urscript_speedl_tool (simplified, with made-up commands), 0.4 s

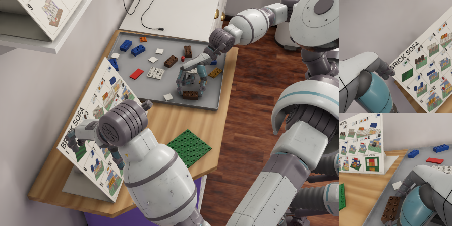R 93 1157 1145, -6 70 -71, -100 1 9, 38, tips 21 18 153, 22 97 154, 9 56 78. L -189 880 630, 0 100 0, 87 0 -49, 119, tips 21 14 152, 30 -130 154, 6 -130 154. Base. Camera 1183, 0 75 66, 100 -1 0

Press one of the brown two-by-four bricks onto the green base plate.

right: speedl(in_tool([-0.002, 0.000, 0.003, 0.00, 0.00, 0.00]), a=5)
right: rq_move(207)
right: set_thumb([0.000, 0.000, 0.000])
right: set_index([0.000, 0.000, 0.000])
right: set_middle([0.000, 0.000, 0.000])
left: speedl(in_tool([0.000, 0.000, 0.000, 0.00, 0.00, 0.00]), a=5)
left: rq_move(0)
left: set_thumb([0.000, 0.000, 0.000])
left: set_index([0.000, 0.000, 0.000])
left: set_middle([0.000, 0.000, 0.000])
set_base([0.000, 0.000, 0.000])
